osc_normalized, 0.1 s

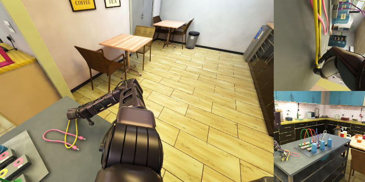R 477 -485 14, 35 -66 -66, 88 47 0, 3, tips 13 28 104, 13 50 105, 5 37 59, -8 34 53, -17 33 48. Base. Head -86 41. Camera 56 -88 593, 5 -75 -66, -100 -7 0

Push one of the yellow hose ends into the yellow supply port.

[0.001, -0.006, 0.051, 0.000, 0.000, 0.000, 1.00, 0.000, 0.000, 0.000, 0.000, 0.000, 0.000, 0.000, 0.001, -0.009, 0.000, 0.000, 0.000, -0.005, 0.000, -0.006, 0.000, 0.000, 0.000, 0.000, 0.000]
